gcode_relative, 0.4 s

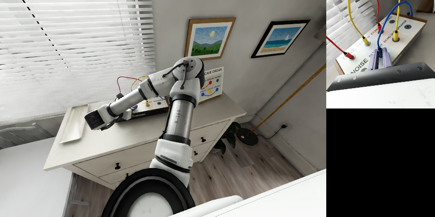R 699 29 75, 67 -56 -48, -64 -77 0, 13. Base. Head -15 47. Camera 245 -21 506, 67 -17 -73, -25 -97 0

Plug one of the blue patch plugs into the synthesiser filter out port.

G91 G1 X2.1 Y0.7 Z10.2 A-1.1 B-1.8 C-0.2 S0.2
